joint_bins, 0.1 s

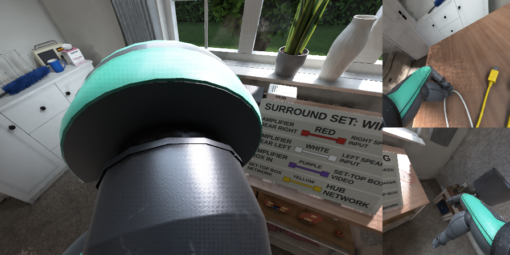R joints 46 -14 -17 102 -13 -111 14, 535 -40 329, 0 0 -100, 100 0 0, 96, tips 15 -12 123, 21 106 124, 4 106 125, -13 107 122, -28 104 102. L joints -47 21 60 93 17 -92 115, -84 678 15, 1 8 -100, 96 -27 -1, 0, tips 15 -40 126, 25 -49 125, 6 -50 125, -10 -40 66, -22 -39 59. Torso joints 295. Base. Head 80 46. Camera 46 79 591, 7 69 -72, 98 -17 -7

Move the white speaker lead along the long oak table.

128 128 128 128 128 128 128 255 128 128 128 128 128 128 128 128 128 128 128 128 128 128 128 126 127 131 124 129 133 124 0 128 127 127 127 129 128 128 128 128 128 128 128 128 128 128 128 128 128 128 128 128
